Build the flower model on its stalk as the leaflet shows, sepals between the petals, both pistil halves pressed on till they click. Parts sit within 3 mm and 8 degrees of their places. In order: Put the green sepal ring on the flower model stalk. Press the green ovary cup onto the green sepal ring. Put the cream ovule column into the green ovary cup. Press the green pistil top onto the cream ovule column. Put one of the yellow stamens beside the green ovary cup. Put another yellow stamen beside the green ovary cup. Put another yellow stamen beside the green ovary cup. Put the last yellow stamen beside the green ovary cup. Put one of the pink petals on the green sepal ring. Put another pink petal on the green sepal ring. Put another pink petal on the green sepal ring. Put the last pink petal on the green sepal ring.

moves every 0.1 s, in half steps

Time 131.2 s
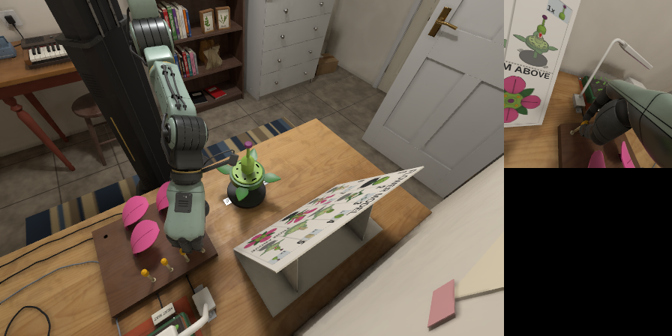C551 R472642304500600495495495400000t519542648i522568650m508552585r487548576e435575415

Rt502514496m500500496r500500497
Rm500500496r500500497
R500500500m500500496r500501497
R500490500
R500476500m500500496r500501497
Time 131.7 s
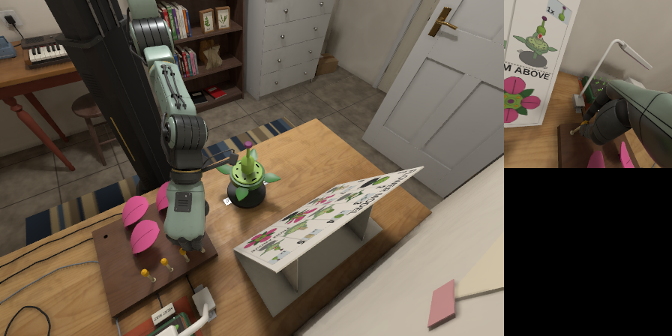C551 R472641303500600495495495400000t519542648i522568650m508552579r487549571e435575415

R500466500
R502460505500502500500
R511456530500504500500m500502499r500501498
R519452557500506500500
R525454574502508499500
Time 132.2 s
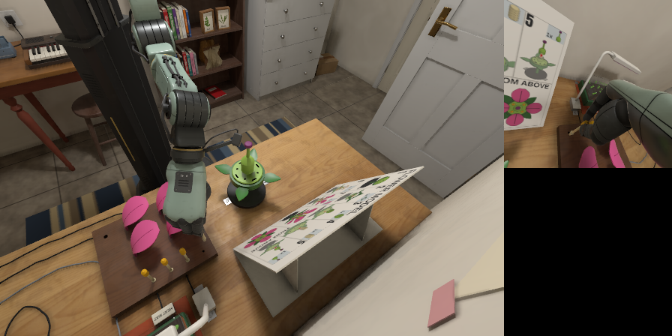C551 R474629310500600494492494400000t519542648i522568650m508554576r487551568e435578421

R528456582502510499500
R529458583503510501500
R528458582503510501500
R530458581503510501500
R531458583503510501500
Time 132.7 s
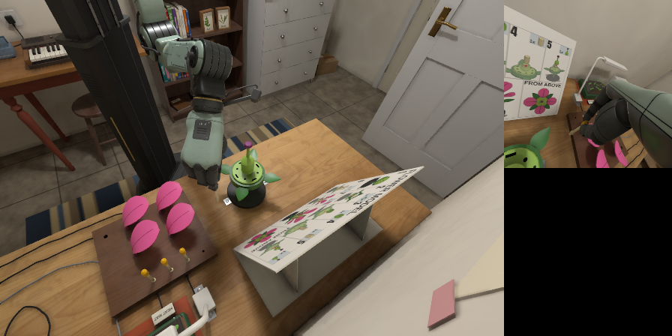C551 R482616332500600494483494402000t519542648i522568650m508554576r487551567e435583435

R529458583503510501500
R529456583503510501500
R531460583503510501500
R532470575503508501500
R528500547503506501500
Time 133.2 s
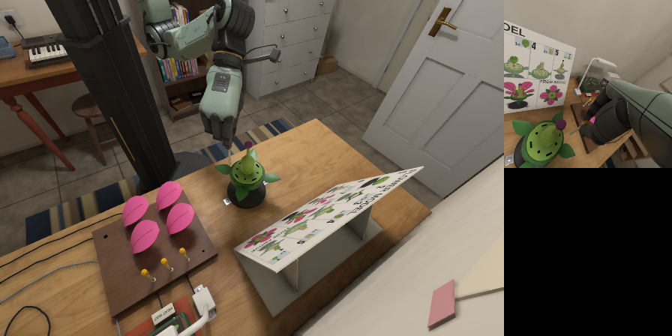C551 R490604355500600494474494404000t519542648i522568650m508554576r487551567e436584442

R525530517t503514495i502487495m500500499r500501500
R518548501
R510548498
R504530498
R501510502
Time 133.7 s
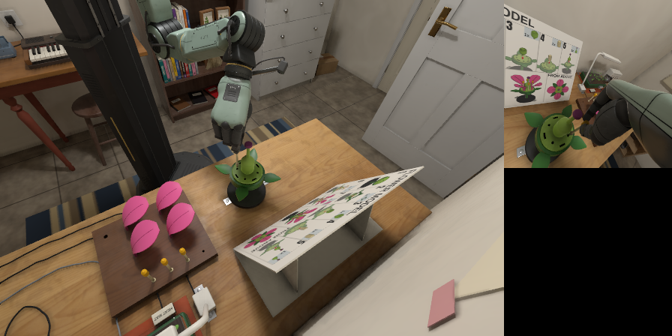C551 R494613356499600495473495404000t519542648i522568650m508554575r487552567e437585444

hold
hold
hold
hold
hold
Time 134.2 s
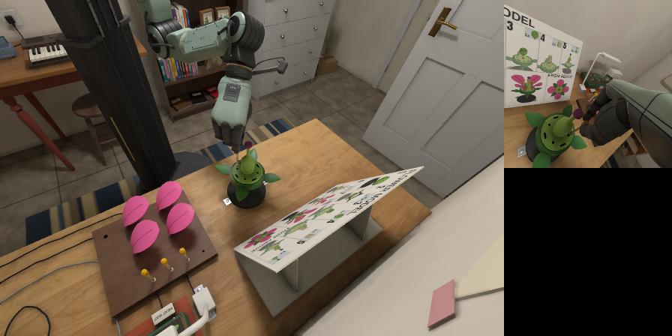C551 R494614357499600495473495404000t519542648i522568650m508554575r487552567e436585444

R498504501
R498508501
R499512498
R499512498
R500512500
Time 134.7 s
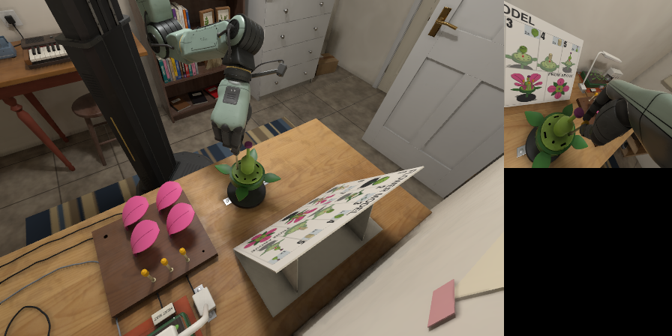C551 R493615357499600495473495404000t519542648i522568650m508554575r487552567e436585444

R500514500
R500514500
R500512500
R500512500
R500512500
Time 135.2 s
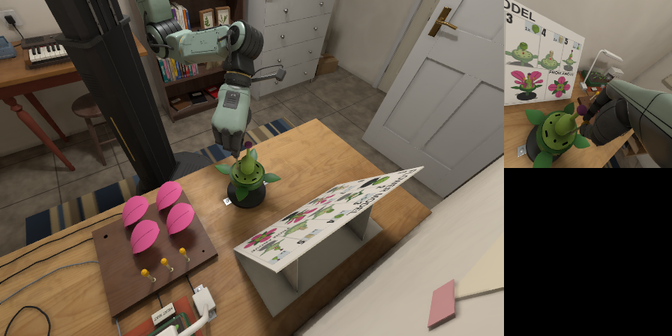C551 R493618357499600495473495404000t519542648i522568650m508554575r487552567e435585445

hold
hold
hold
Rt502509498i501492498
Rt500501500i500499500
Rt500499500i500501500
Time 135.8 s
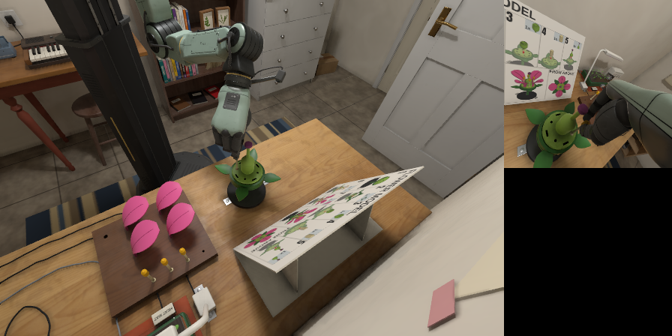C551 R493619357499600495473495404001t519541648i522569650m508554575r487552567e435585445

hold
Rt500499499i500501499
Rt500499500
Rt500496500i499504500
hold
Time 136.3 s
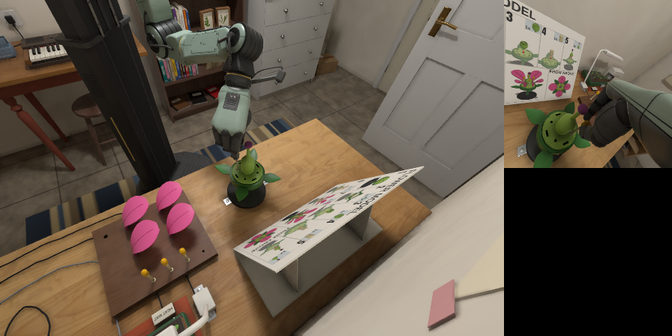C551 R493619357499600495473495404006t519538648i521572650m508554575r487552567e435585445

Ri499504500m500500502r500499502
Rm500499506r500499506
R500492500i500502500m500496507r500499506
R500466500t501500501m500500506r500499507
R493454484t501499501i500502501m500500503r500499506
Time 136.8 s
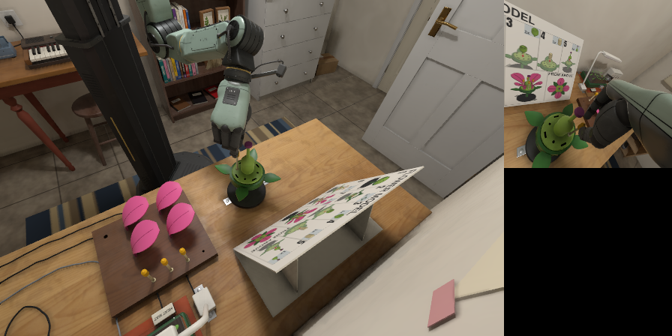C551 R493614356500600495473495404008t519536648i521576650m508552583r487550575e436585444

R475466450502496505500m500500503r500498505
R461490423502492510500m499500503r500499503
R455506411503490512500r500499502
R453518407503490512500m500500503r500500501
R454524409501490511500m500500503
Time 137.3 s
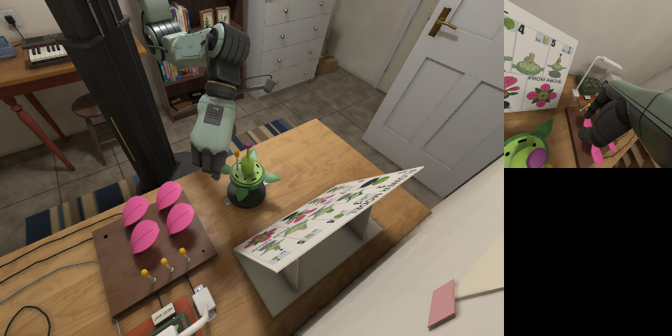C551 R483613337491600498480496402010t520535649i521577651m508552586r487548579e439582433

R456530413501490511500
R456532413501490511500m500501502
R455534411501490511500
R455534411499490512500
R456534413498490510500
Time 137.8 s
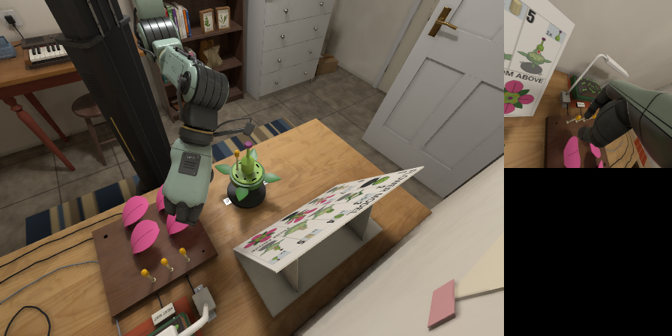C551 R469622310480598498491496401010t520535649i521577651m508553589r487548580e439576418

R456536414500490509500
R463540429500492509500
R479546459
R494544487
R500526500
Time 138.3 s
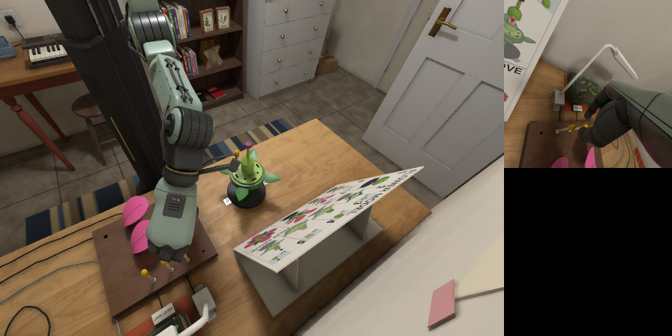C551 R463631297475597499495497400010t520535649i521577651m508553589r487548580e440569407

hold
hold
R501504502500498500500
hold
hold
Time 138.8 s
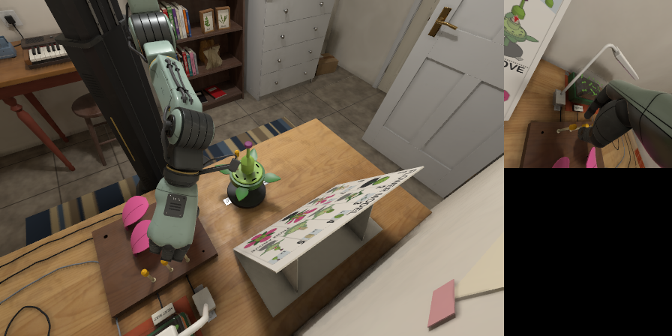C551 R463632297475597498496496400010t520535649i521577651m508553589r487548580e439569407

R500516500
R501532502
R501536502
R500530500
R500528500
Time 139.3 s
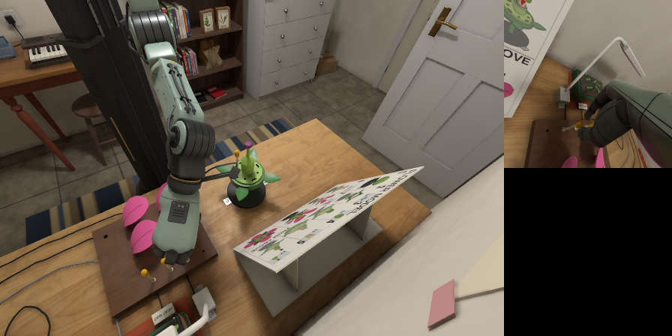C551 R463639297475597498496497400010t520535649i521577651m508553589r487548580e440569407

R500526500
R502516499
R500506500
R500502500
hold
Rt500503500i500497500
Rt500506500i500494500
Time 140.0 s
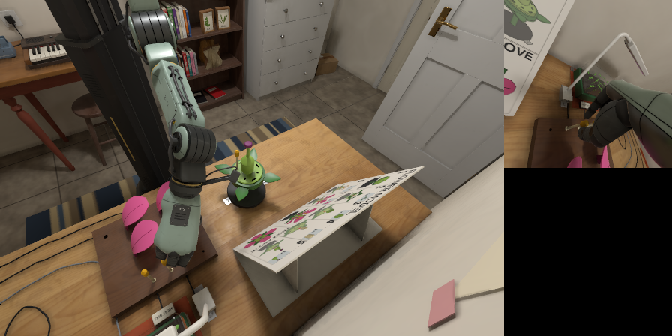C551 R463642297475597498496496400010t520536649i521577651m508553589r487548580e440568406

Ri501494500
Rt500505500i501493500
Rt500505500i501493500
Rt500501500i500497500
Rt501506498i501494498m500500499r500500499
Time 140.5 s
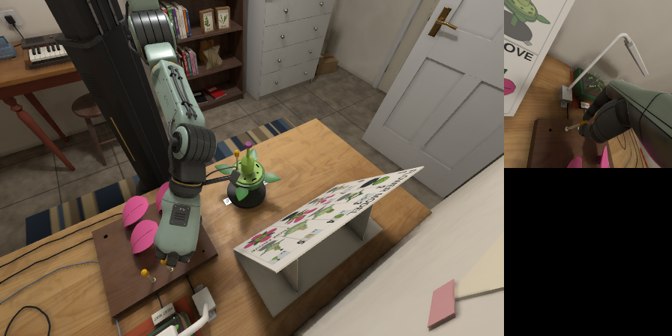C551 R463642297475597497496496400001t520541650i522570651m508553589r487548580e440568406

Rt501512495i502489495m500500496r500500496
Rt502517494i503485494
Rt501516495m500500496r500500496
Rm500500496r500500497
Ri502485494m500500496r500500497
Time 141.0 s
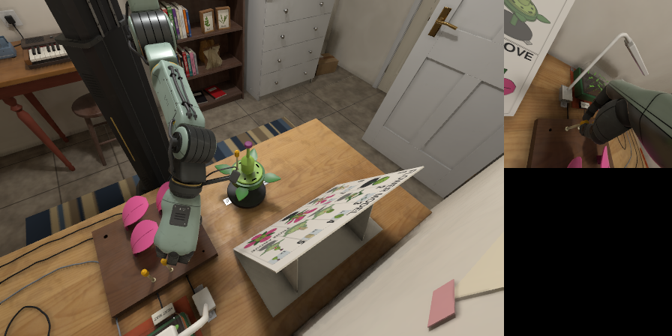C551 R463642297475597498496496400000t519543648i523569650m508553584r487548575e440568406

Rt502515495m500500496r500500497
R500500500t503515495m500500496r500501497
R500490500
R500476500i501485495m500500497r500501497
R501464502
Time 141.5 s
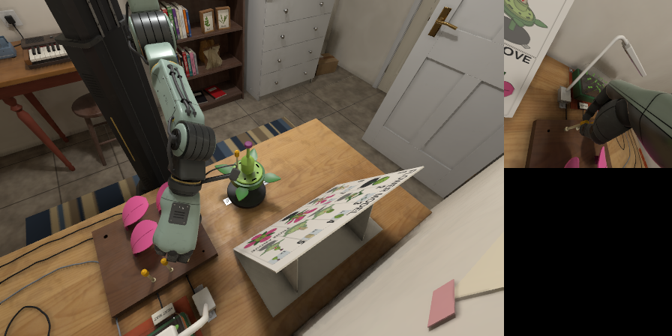C551 R463639297475597497496496400000t519543648i523568650m508553578r487549570e440569407

R505456506m500501497r500501498
R526452528500496500500
R547450551500492500500r500502499
R560450565501488502500
R562452568501488502500
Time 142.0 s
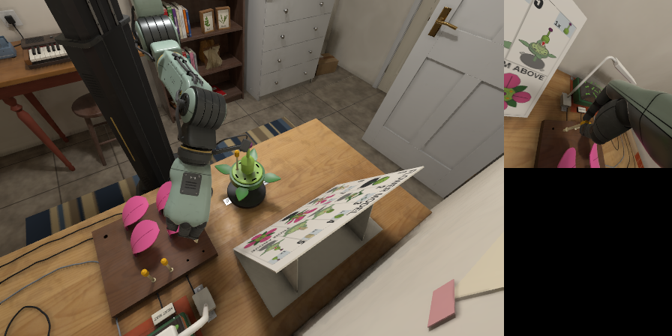C551 R470627305476597496500496400000t519543648i522569650m508554576r487551568e440574416

R562454568502488499500
R562456568503488501500
R562454568503488501500
R564454568502488499500
R564454568502488499500
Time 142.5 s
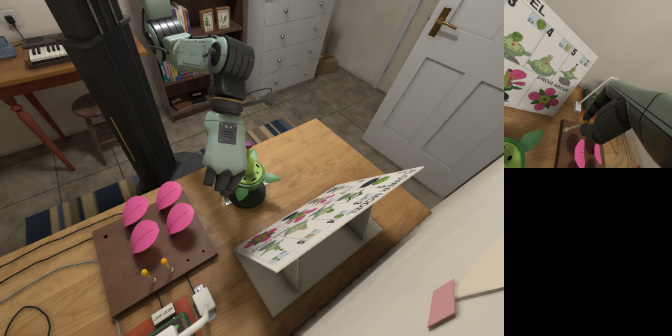C551 R487613324476597493512495401000t519543648i522569650m508554576r487552568e443578426

R564456568503488501500
R566462571503486501500
R567472575503486501500
R570488576502488499500
R565504574502490499500
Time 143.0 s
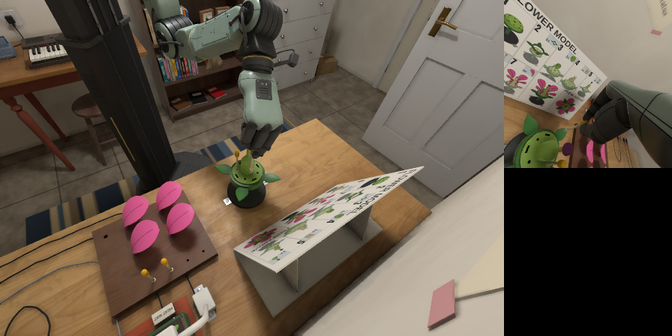C551 R504602343477597490524496403000t519543648i522569650m508554576r487552568e448579433

R535526552503492501500
R505542526
R491550509
R490550502t504515495
R496532500
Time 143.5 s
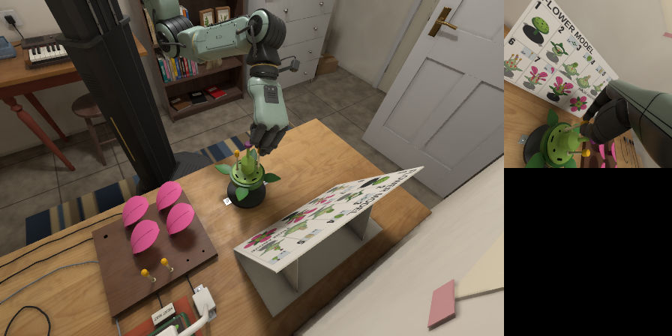C551 R509612353477597490529497404000t519543648i522569650m508554576r487552568e445581438

hold
R501502502
hold
hold
hold
